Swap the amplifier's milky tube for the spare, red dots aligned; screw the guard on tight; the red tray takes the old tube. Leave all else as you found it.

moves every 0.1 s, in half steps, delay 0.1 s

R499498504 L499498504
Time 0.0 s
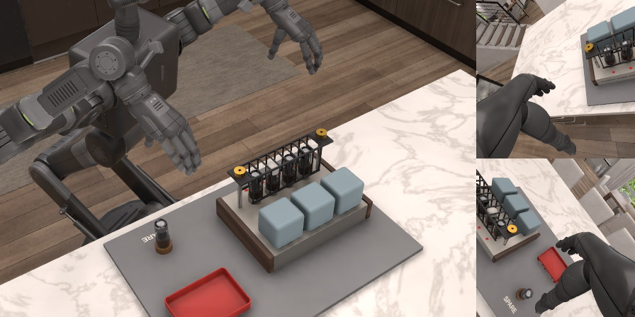C542 R465696474500600500584500446096t515488623i521606624m504606625r487607622l472604602e380692484 L533704566500600500416500554096t515512623i521394624m504394625r487393622l472396602e528684652

hold
Li501500500r500511501l500502501
Li502500500m501500500r500542494l502524507
Li502500500m502500500r502563467l506554496
Lr503549448l507560468
Ll505537455
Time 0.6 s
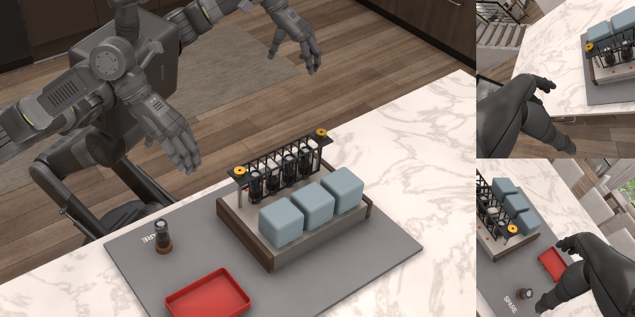C542 R465696474500600500584500446096t515488623i521606624m504606625r487607622l472604602e380692484 L533704566500600500416500554096t515512623i523395624m505394625r489451601l476439605e528684652

Lr501503481l501510466
Ll500500486
Lr500500495l500499494
hold
Ri501500500r500489501l500498501
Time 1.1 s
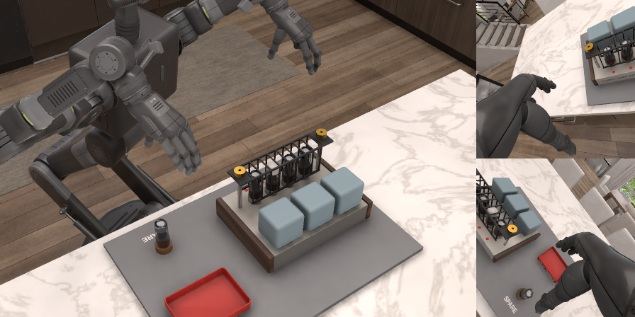C542 R465696474500600500584500446096t515488623i521606624m504606625r487607622l472604602e380692484 L533704566500600500416500554096t515512623i523394624m506394625r490460568l479461561e528684652

Ri502500500m501500500r500458494l502476507
Ri502500500m502500500r502437467l506446496
Rm502500500r503451448l507440468
Rl505463455
Rl501490466
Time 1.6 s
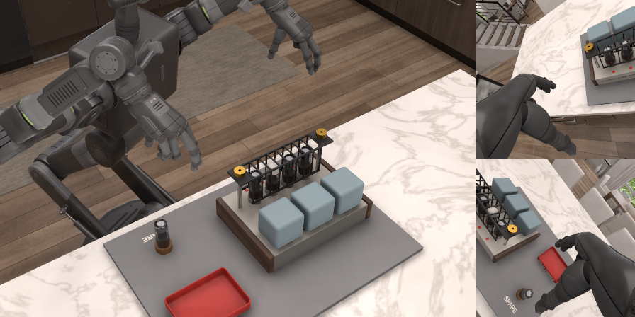C542 R465696474500600500584500446096t515488623i523605624m506606625r490540580l478541585e380692484 L533704566500600500416500554096t515512623i523394624m506394625r490460566l479461560e528684652

Rl500500486
Rr500501495l500501494
B501499495
B505495482
Rr500500499 B510490464
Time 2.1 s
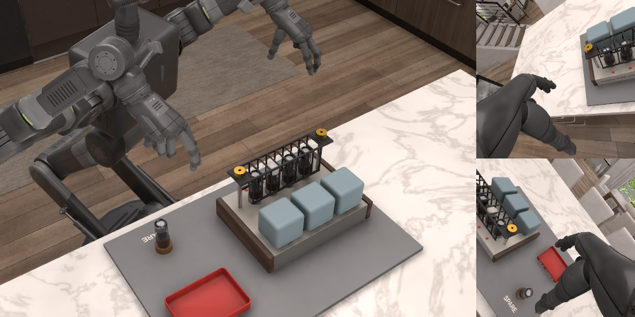C542 R464696474500600500584500445096t515488623i523606624m506606625r490541567l479539560e379692484 L533704565500600500416500555096t515512623i523394624m506394625r490460566l479461560e528684652

B515485447
L499500492 B517481436
B518479433
R497498498 B518480435
B516483442
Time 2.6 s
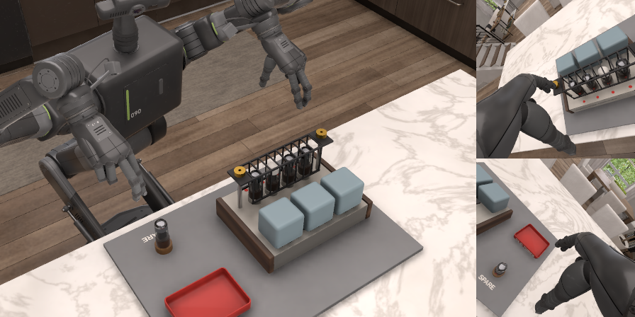C542 R437696455500600500571500430096t515488623i523606624m506606625r490541566l479539560e358692482 L523705530500600500429500570096t515512623i523394624m506394625r490460566l479461560e535684620

B512488456
B507493473
hold
hold
hold
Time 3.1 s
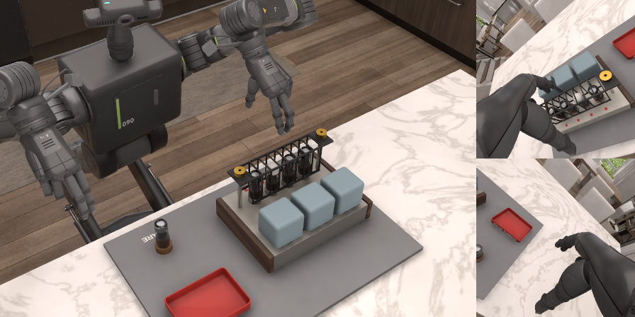C542 R421696447500600500563500422096t515488623i523606624m506606625r490541566l479539560e343692484 L514704513500600500437500578096t515512623i523394624m506394625r490460566l479461560e537684596

hold
hold
hold
hold
hold
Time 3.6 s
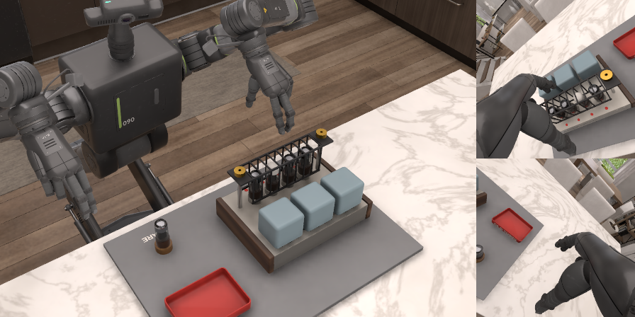C542 R421696447500600500563500422096t515488623i523606624m506606625r490541566l479539560e343692484 L514704513500600500437500578096t515512623i523394624m506394625r490460566l479461560e537684596

R501496504 L501498504
hold
R503498503501500498500
R504498506501500496500
R507496509500500494500
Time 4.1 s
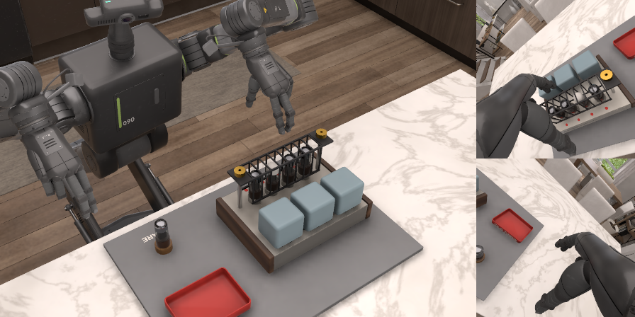C542 R421696447501600501563500422096t515488623i523606624m506606625r490541566l479539560e343692484 L515704513500600500437500578096t515512623i523394624m506394625r490460566l479461560e537684596

R509492512502498490500e491498507
R510492514502498488500e488496510
R512492515504498484500e485496512
R515492518504498482500e485498512
R517490519508498479500e483500513
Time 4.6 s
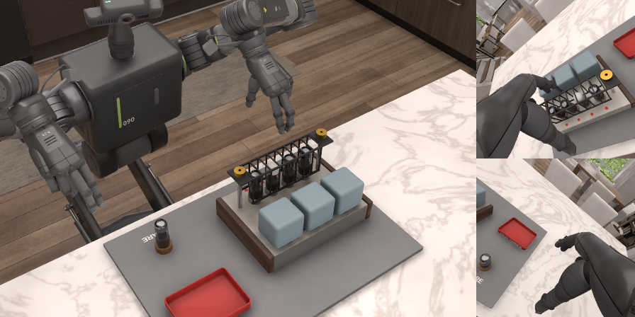C542 R424695450511599503564495423096t515488623i523606624m506606625r490541566l479539560e341692485 L514704513500600500437500578096t515512623i523394624m506394625r490460566l479461560e537684596

R519488524508498477500e483500513
R521484525510498474500e480502514
R521482529511498470500e477504517
R521480531514498467500e474506518
R521476531517500464500e474506518
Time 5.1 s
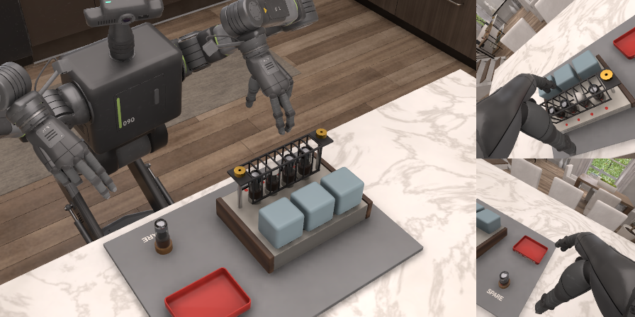C542 R430692455532594511563488423096t515488623i523606624m506606625r490541566l479539560e336692489 L515705513500600500437500578096t515512623i523394624m506394625r490460566l479461560e537685596

R522472533519500460500e472508519
R521468535521500459500e472512519
R519464537525498456500e472514519
R516458533528500453500e472516519
R512452532534500448500e470520519
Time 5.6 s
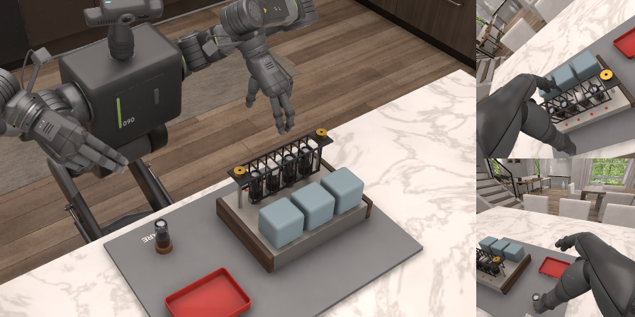C542 R436684464562574527558481421096t515488623i523606624m506606625r490541566l479539560e329694494 L514704513500600500437500578096t515512623i523394624m506394625r490460566l479461560e537685596

R508446531537500445500e472522518
R503442527540500442500e473526516
R495438519545502442500e474532514
R487434512550502439500e476532513
R480436503552502438500e479534511
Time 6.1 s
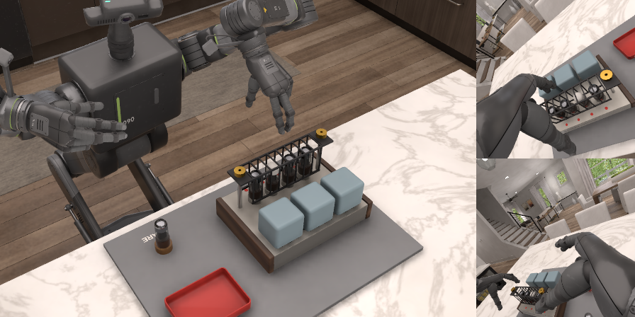C542 R437669470587525544548484414096t515488623i523606624m506606625r490541566l479539560e322700498 L514704513500600500437500578096t515512623i523394624m506394625r490460566l479461560e537684596

R472438494555502437500e479534511
R466444483559502436500e483538506
R459450472564502436500e487540502
R455462460568500435500e490540498
R452476451570500436500e492538497
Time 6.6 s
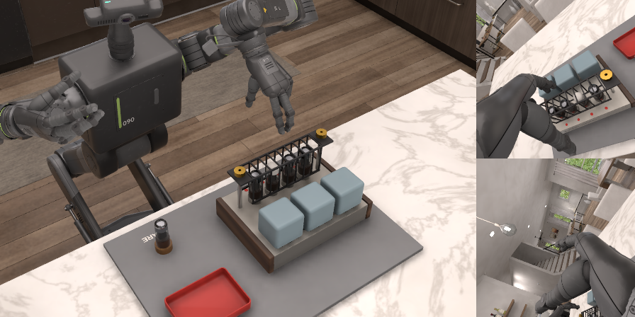C542 R429652465582455536543505410096t515488623i523606624m506606625r490541566l479539560e318709500 L514704513500600500437500578096t515512623i523394624m506394625r490460566l479461560e537685596

R454498441572502441500e496538494
R455518437576502443500e499540491
R463538433579504446500e502534488
R471562434582506449500e508530484
R479582439585506454500e509530480
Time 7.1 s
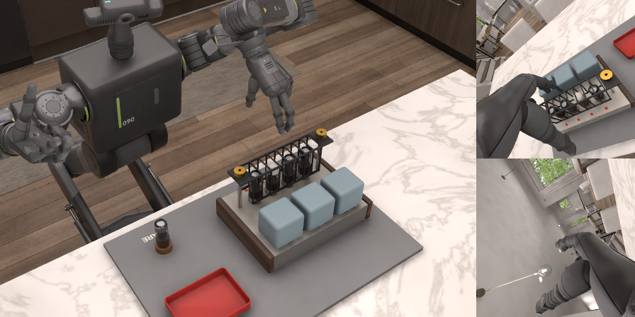C542 R416654448547412489552537423096t515488623i523606624m506606625r490540566l479539560e317718498 L514704513500600500437500578096t515512623i523394624m506394625r490460566l479461560e537684596

R489602447584508462500e512526479
R499618461584510469500e517520476
R508614471583504471500e520516475
R516572480576490468500
R520512486562474463500
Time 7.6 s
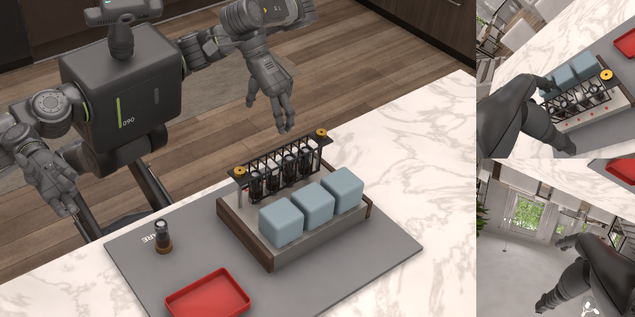C542 R414681434520433429565563458096t515488623i523606624m506606625r490541566l479539560e320723493 L515704513500600500437500578096t515512623i523394624m506394625r490460566l479461560e537685596

R523468496552464457500
R524448504547458451500e514500484
R521436514544456448500e511498487
R515426523543456445500e510496489
R510418531542454443500e509498486
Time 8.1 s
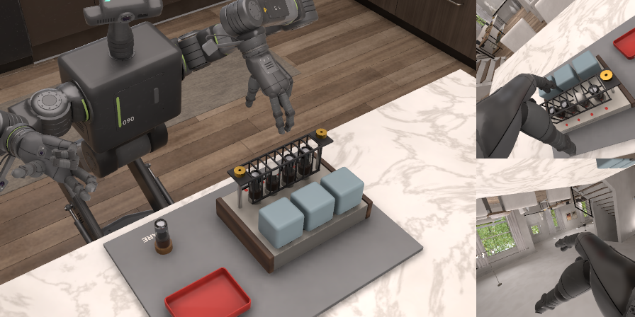C542 R420674433526460412592539509096t515488623i523606624m506606625r490540566l479539560e325725489 L514704513500600500437500578096t515512623i523394624m506394625r490460566l479461560e537684596

R512422532552454440500e516498480
R527468520572460449500e529500472
R549526507587472470500e541502464
R561568501589486490500e545498463
R563578504585494499500e547498464
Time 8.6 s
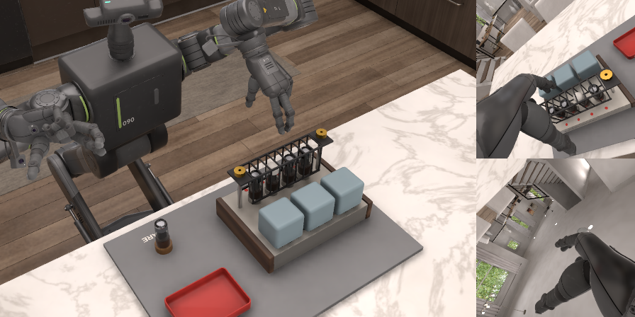C542 R427669437544500410589484543096t515488623i523606624m506606625r490540566l479539560e331724483 L514704513500600500437500578096t515512623i523394624m506394625r490460566l479461560e537685596

R556576510580502502500e546496468
R553572517578506503500e550490469
R547564523573510503500
R542558526571514504500
R537552528566518505500
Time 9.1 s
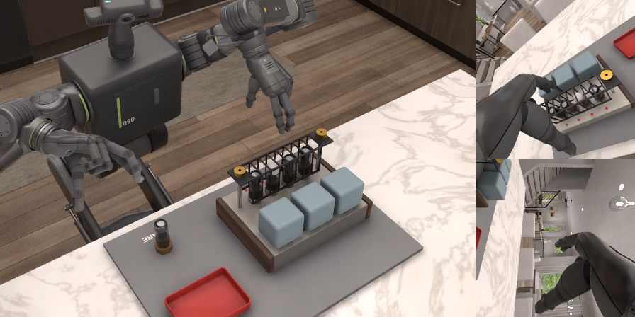C542 R440690440540557428590463521096t515488623i523606624m506606625r490540566l479539560e343723475 L515704513500600500437500578096t515512623i523394624m506394625r490460566l479461560e537684596

R534544529561522507500e544484480
R530540530557524508500e542478483
R526534529550526508500
R523532530546528508500
R519528528542530509500
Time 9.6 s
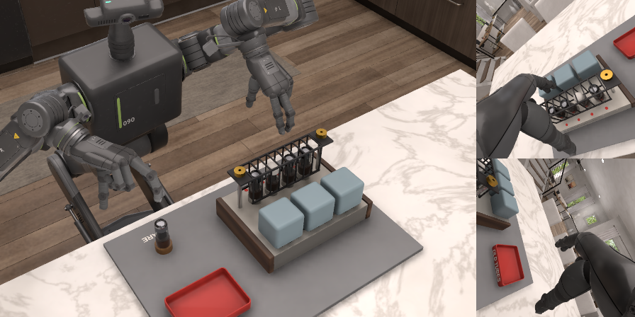C542 R447702448525588459593466485096t515488623i523606624m506606625r490540566l479539560e354719470 L515704513500600500437500578096t515512623i523394624m506394625r490460566l479461560e537684596

R518522528538532507500
R516518527533532508500
R513516524529530508500
R510514521525530507500e527478497
R508510520521530506500
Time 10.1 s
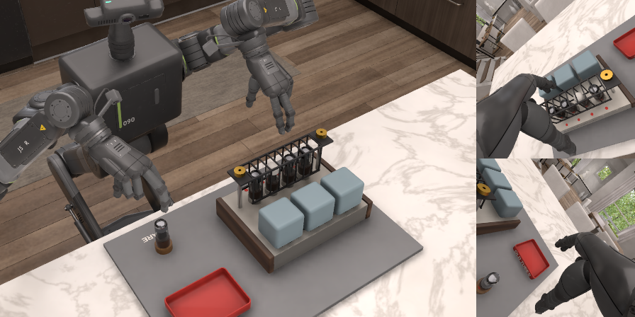C542 R451708455510598482586482453096t515488623i523606624m506606625r490540566l479539560e364715467 L515704513500600500437500578096t515512623i523394624m506394625r490460566l479461560e537684596

R508506520517528506500
R506506517515526505500
R505504515513524505500
R504504512511522504500
R504502512509520505500
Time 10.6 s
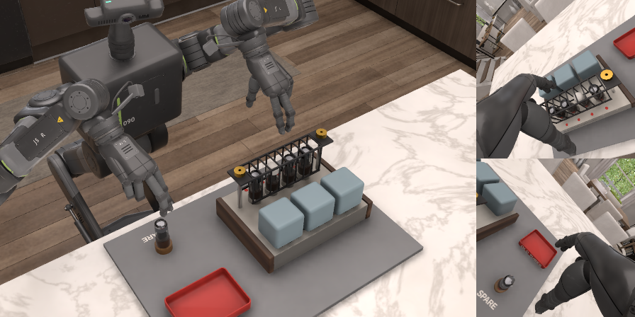C542 R452711459503600495573494432096t515488623i523606624m506606625r490540566l479539560e369711467 L515704513500600500437500578096t515512623i523394624m506394625r490460566l479461560e537684596

R502502511507516505500
R501500509505514504500
R500500506504512501500
R500498506502508501500
R501498504502504501500
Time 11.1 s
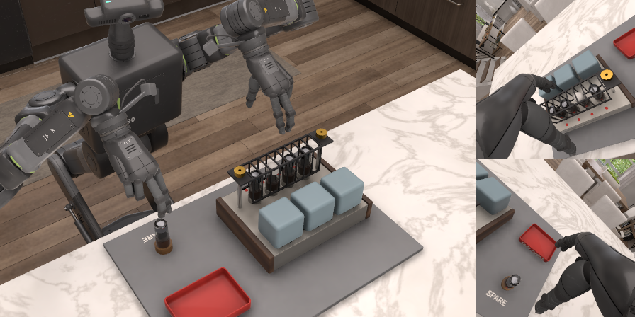C542 R452712460500600500564500423096t515488623i523606624m506606625r490540566l479539560e373709467 L515704513500600500437500578096t515512623i523394624m506394625r490460566l479461560e537684596

R501498504500502500500
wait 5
R499496504
hold
hold
hold
R502496505500502500500t500503501i500494501m500497500e499488502 L503498503500504500500t500497501i500506501m500503500
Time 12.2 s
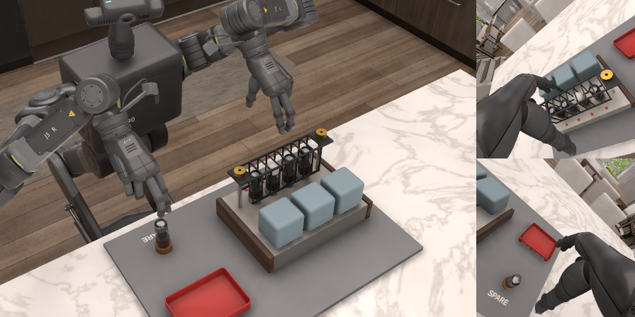C542 R452711461500600500563500422096t515488623i523606624m506606625r490540566l479539560e374709467 L515704513500600500437500578096t515512623i523394624m506394625r490460566l479461560e537684596

R508496507500506500500t500508501i500488501m500491500e498482506 L507498505500508500500t500491501i500512501m500509500
R515494512500510500500t500512501i500486501m500488500e511474506 L513500505500516500500t500488501i501514501m500512500
R524496517500514500500t500511500i501488500m500488500e524476504 L519502507500524500500t500488500i501512500m500512500
R533494520500520500500t500511500i501489500m500488500e530468506 L528502506500532500500t500489500i500511500m500512500
R538496524500526500500t500512500i500489500m500488500e538456512 L531502507498538499500t500488500i500511500m500512500
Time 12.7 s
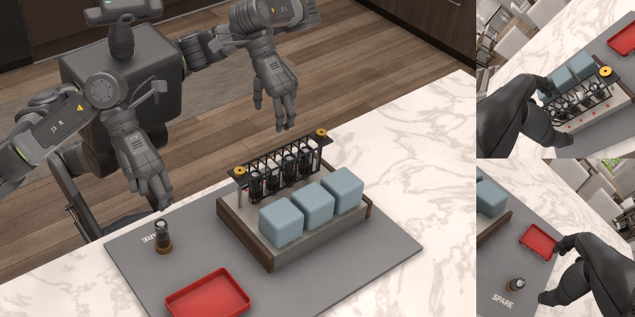C542 R456711463500600500556500417074t515501624i524588626m506592625r490540566l479539560e375704468 L517705514500600501448500585073t515498624i524412626m506408625r490460566l479461560e539687598

R543494528500530500500t500514500i500489500m500488500e543450516 L533502508498540499500t500486500i500511500m500512500
R545494529499530502500t500512500i500489500m500488500e550448520 L533502510499540502500t500488500i500511500m500512500
R547492528498530499500t500510500i500495500m500490500e555446524 L531500507500540500500t500490500i500505500m500510500
R547494528498532499500t500502500i500496500m500495500e554448528 L531504507500542500500t500498500i500504500m500505500
R547494530500532500500t500503500m500497500e557450531 L531502507500542500500t500498500m500503500
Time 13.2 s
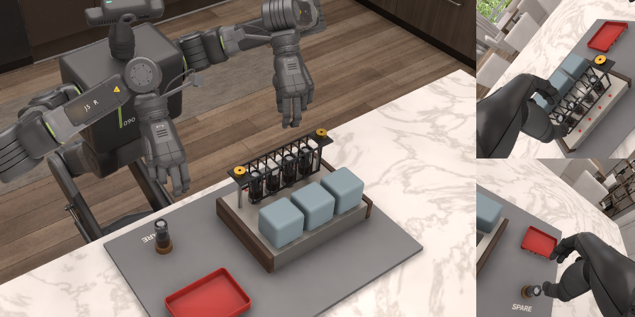C542 R467710469500600500534500406040t515519624i524573626m506574625r490540566l479539560e386692472 L526706515500600500480500598039t515481624i524427626m506426625r490460566l479461560e544694603

R545494529500532500500i500497500e559452536 L531504507500540500500t500497499i500503499m500502499
R547492528500532500500t501515497i499492498m500492498r500500498l500501498e560452541 L532500505498540499500t501486497i499507498m500507498r500499498l500499498
R545494527500532500500t500502500i500499500m500499500r500499500l501500500e560454545 L530502506500540500500t500499500i500501500m500501500r500499500l501500500
R545494529500530500500i500503500m500502500e561458548 L530502506500540500500i500497501m501498501
R543494528500530500500r500500501l500500501e560462552 L526504505500542500500r500500501l500500501
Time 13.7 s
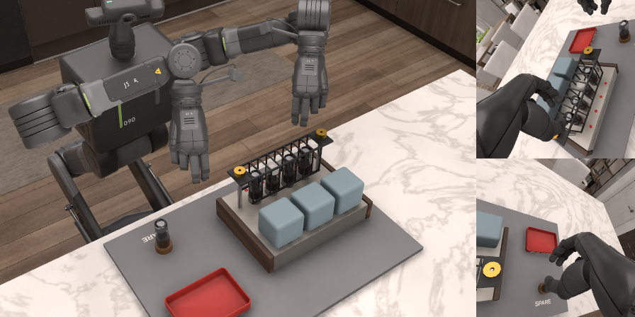C542 R479709476500600500507500400028t515526624i524568625m506569625r490540566l479539559e401680481 L534707516500600500515500599029t516475623i523431625m506431625r490459566l479461559e547700604

R540496525498532499500e559466553 L524504504500542500500
R535498521498532499500e554474551 L519504505500542500500
R533500520500530500500e554480551 L519506505501540498500
R533504520501530498500e558492546 L522510504499540497500
R539512523500528500500 L526516503498540499500
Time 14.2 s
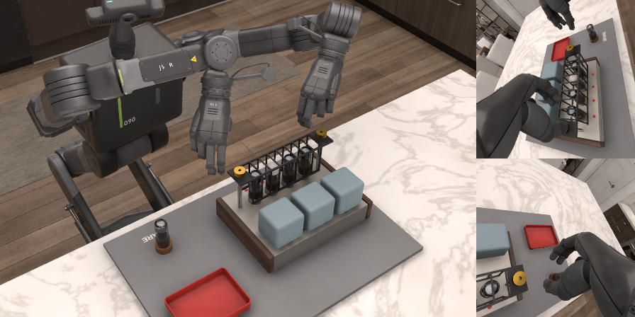C542 R489709482499600500480500402035t515522624i524572625m506572625r490540566l478539560e415672494 L541709517500600500548500588036t515478624i524428626m507428625r490459566l479461560e547704600

R542520526500526500500 L528520504500540500500
R537520522500524500500 L522520504500536500500
R524516515500520500500 L516516504501530498500
R512510509500514500500 L508510503501522498500
R504506506 L502504501501514498500
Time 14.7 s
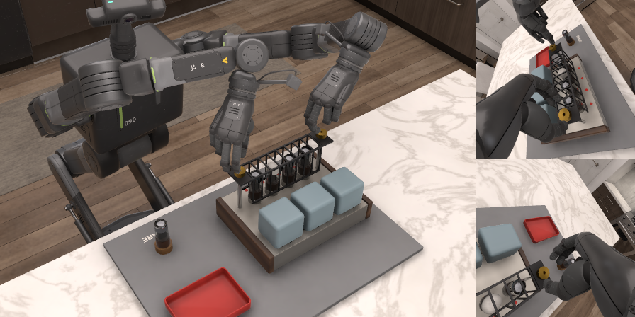C542 R499714487499600500460500408035t515522624i524572625m506572625r490540566l478539560e430675503 L547714518500600500572500569036t515478624i524428626m507428625r490459566l479461560e546706594

R499502504501502498500
R497500501
hold
L497498501
R497498501
hold
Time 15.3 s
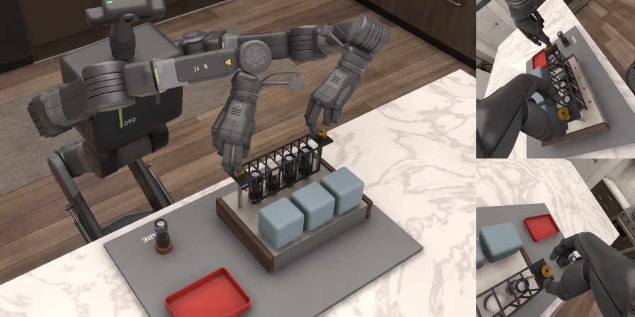C542 R499714487500600500458500409035t515522624i524572625m506572625r490540566l478539560e431676504 L547714518500600500575500566036t515478624i524428626m507428625r490459566l479461560e546706592

hold
R494498500 L493496502
hold
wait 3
R496502499 L496500499
R497506497 L497504497
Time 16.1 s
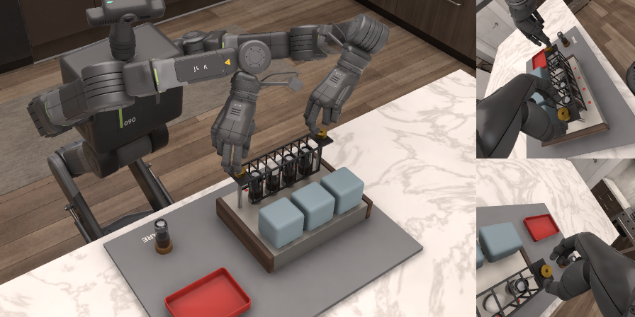C542 R499714487500600500458500409035t515522624i524572625m506572625r490540566l478539560e431676503 L547714518500600500575500566036t515478624i524428626m507428625r490459566l479461560e546706593

R497508497 L497508497
R497508497t500501500i500499500m500499500 L497508497t500499500i500501500
R496508499 L498508499m500501500
R496510499e506514489 L496508499
R496510501498500499500e507516488 L496510501
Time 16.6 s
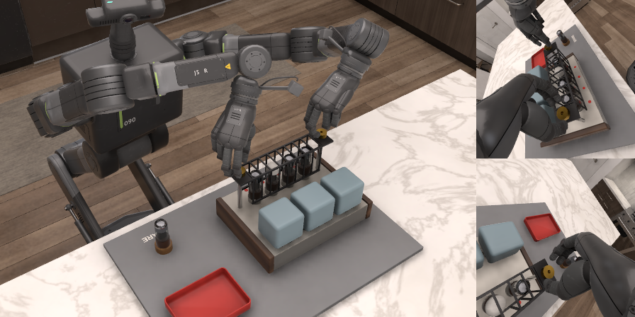C542 R499717486500600500458500409034t515523624i524571625m506572625r490540566l478539560e431677502 L547717518500600500575500566034t515478624i524429626m507428625r490459566l479461560e546708592

R496512501 L496510501
R496510501 L497510501
R498510499 L497510501
R498510499 L497510501
R497510501 L498510499
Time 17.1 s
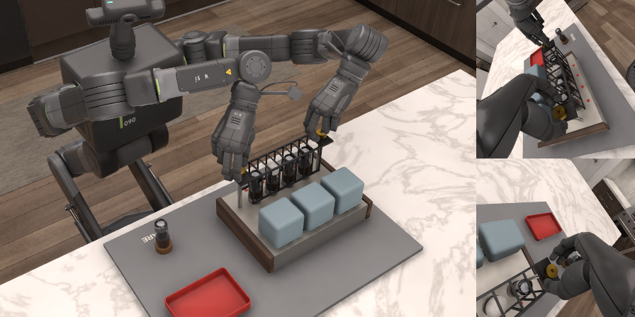C542 R499720486500600500458500409033t515523624i524571625m506571625r490540566l478539560e431680500 L547720518500600500575500566034t515478624i524429626m507429625r490459566l479461560e547710593

R496510501 L498508499
R496510501 L496510501
R496498501 L496496501
hold
Rt499500500 L498496499m500499501
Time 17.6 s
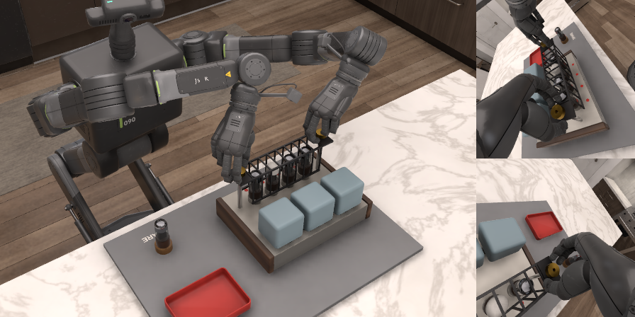C542 R499721486500600500458500409033t515523624i524571625m506571625r490540566l478539560e431680499 L547721518500600500575500566034t515478624i524429626m507429625r490459566l479461560e547711594

hold
hold
hold
R496496501t500503500i500498500m500498500 L496494501t500498500i500503500m500504500
R496494501502502501500t500505500i500496500m500496500 L496492501499500502500t500495500i500506500m500506500
Ri500496500m500496500 L497494501499502502500m500501499
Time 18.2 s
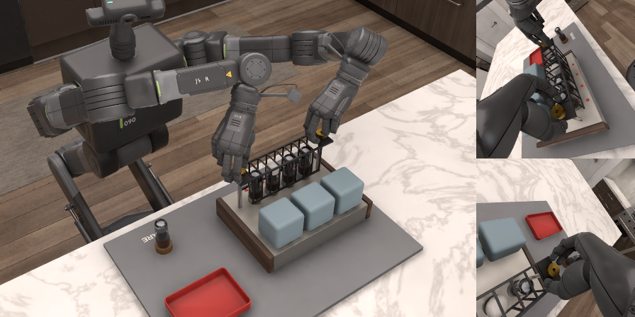C542 R499721486500600500458500409031t515524624i524570625m506570625r490540566l478539560e431680499 L547721518500600500575500566031t515477624i524431626m507430626r490459566l479461560e547711594

Rt500504500i500496500m500496500 L497496501t500496500i500506500
R498498499t500504500i500496500m500496500 Lt500496500i500506500
R498498499500492500500t500499500i500496500m500496500 L496496499500492500500t500496500i500506500
R496498499501456498500t500499500i500496500m500496500e464478487 L496498499503456499500t500499500i500502499
R496498499501418498500i500495500m500496500 L497498501503416499500t500492498i499504498m500504499r500500499l500500499
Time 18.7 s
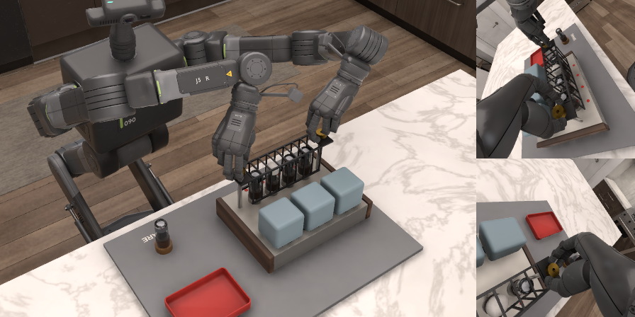C542 R499721486499600501462500408022t515527625i524563625m506564625r490540566l478539560e431680499 L547720517499600500573501569023t515472625i524438626m507430625r490459566l479461560e547711594

R493496502501392498500i500495500m500501500e411482446 L497496503501390498500t501485495i498507497m499507498r500500497l501500497
R495498502500382500500t500503499i500499500m501500500 L496496501498382499500t502484495i498508497m499507498
R497498503501378498500t501511497i499495498m500496498r500500499l500500499 L496496499498380499500t503485495i498510497m500505498r500500497l501500497
R499500502501378498500t501519495i498490497m500491497r500500497l501500497 L496496499499380502500t503483494i498511496m500505498r500500497e494466523
R497498501501378498500t502522493i498487496m499489496 L499496497500378500500t504481493i498512496m500505498l500500498
